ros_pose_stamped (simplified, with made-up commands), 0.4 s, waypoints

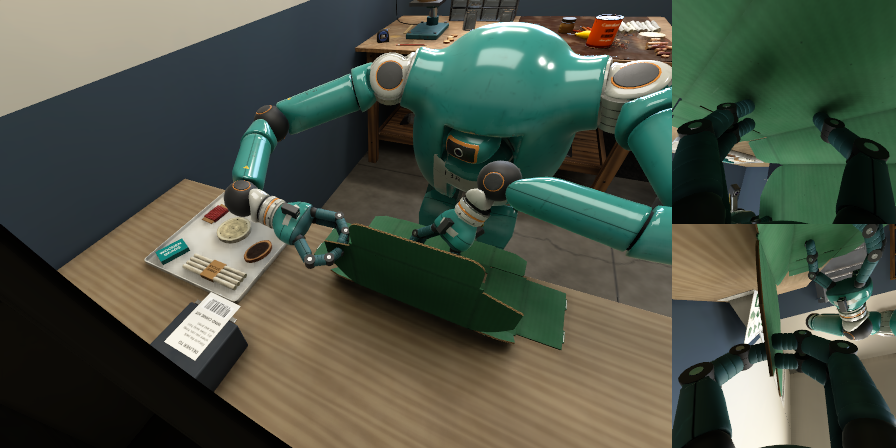R 518 -154 150, -1 98 -19, -98 3 20, 0, tips 0 -20 129, 12 -5 127, -12 -4 127. L 404 -38 23, 33 -41 -85, 70 71 -7, 65, tips 0 41 146, 12 -40 147, -12 -41 147. Base. Camera 869 46 576, -63 -39 -67, -46 88 -8
right_pose: {position: {x: 0.5175, y: -0.1537, z: 0.1499}, orientation: {x: -0.492, y: 0.596, z: 0.495, w: 0.397}}
right_gripper: {position: 0.0000}
right_thumb: {thumb_x: 0.0000, thumb_y: -0.0195, thumb_z: 0.1291}
right_index: {index_x: 0.0115, index_y: -0.0047, index_z: 0.1271}
right_middle: {middle_x: -0.0115, middle_y: -0.0042, middle_z: 0.1274}
left_pose: {position: {x: 0.4044, y: -0.0381, z: 0.0227}, orientation: {x: 0.355, y: 0.894, z: -0.136, w: 0.238}}
left_gripper: {position: 0.0648}
left_thumb: {thumb_x: 0.0000, thumb_y: 0.0415, thumb_z: 0.1456}
left_index: {index_x: 0.0115, index_y: -0.0400, index_z: 0.1468}
left_middle: {middle_x: -0.0115, middle_y: -0.0409, middle_z: 0.1468}
base: {forward: 0.0000, left: 0.0000, turn_left: 0.000}

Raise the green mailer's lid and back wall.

right_pose: {position: {x: 0.5249, y: -0.1511, z: 0.1385}, orientation: {x: -0.466, y: 0.622, z: 0.498, w: 0.385}}
right_gripper: {position: 0.0041}
right_thumb: {thumb_x: 0.0000, thumb_y: -0.0234, thumb_z: 0.1282}
right_index: {index_x: 0.0115, index_y: -0.0008, index_z: 0.1271}
right_middle: {middle_x: -0.0115, middle_y: 0.0001, middle_z: 0.1273}
left_pose: {position: {x: 0.4062, y: -0.0377, z: 0.0131}, orientation: {x: 0.354, y: 0.895, z: -0.136, w: 0.233}}
left_gripper: {position: 0.0689}
left_thumb: {thumb_x: 0.0000, thumb_y: 0.0441, thumb_z: 0.1462}
left_index: {index_x: 0.0115, index_y: -0.0418, index_z: 0.1469}
left_middle: {middle_x: -0.0115, middle_y: -0.0412, middle_z: 0.1468}
